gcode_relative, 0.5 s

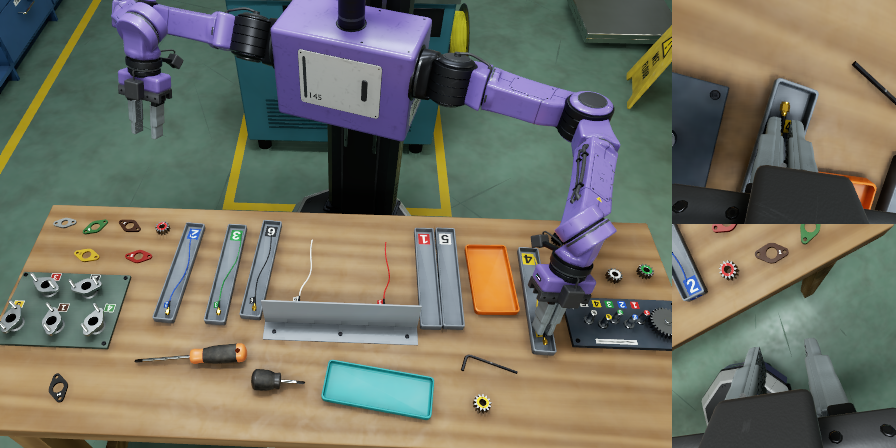R 419 -330 153, 37 0 -93, 0 -100 0, 38. L 524 545 24, 38 -2 -93, 38 -91 17, 8. Base. Camera 1128 357 950, -59 -22 -78, -34 94 0

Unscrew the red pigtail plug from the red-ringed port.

T2 G91 G1 X-17.2 Y-7.7 Z50.9 A1.6 B-1.3 C-0.5 S8.9
